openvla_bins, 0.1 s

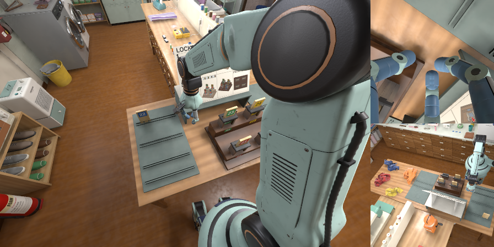R 27 -32 649, 3 61 79, -35 -73 58, 21, tips 0 -32 147, 10 6 146, -10 6 146. Base. Camera 715, 0 -56 -83

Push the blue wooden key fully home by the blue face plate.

110 123 133 130 128 129 38 128 128 128 128 128 128 128 128 128 128 128 128
